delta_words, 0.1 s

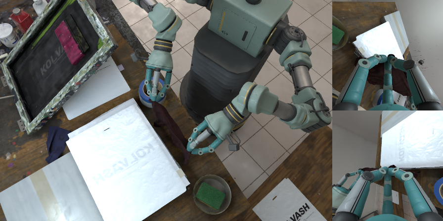R -39 765 391, -18 56 -81, 8 83 55, 0, tips 0 -5 148, 3 6 147, -8 6 150. L 82 782 220, -69 56 -45, -43 -82 -36, 0, tips 0 7 147, 10 -4 146, -5 -2 147. Camera 1029, 0 91 40, 100 0 0

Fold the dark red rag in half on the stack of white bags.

R left 31 down 2 near 21 tipnear 2 cw 6 tipleft 1 open 13t500517491i484486487m523486484 L left 29 down 2 near 19 tipnear 1 ccw 1 tipleft 1 open 5t500485491i483509489m518510487
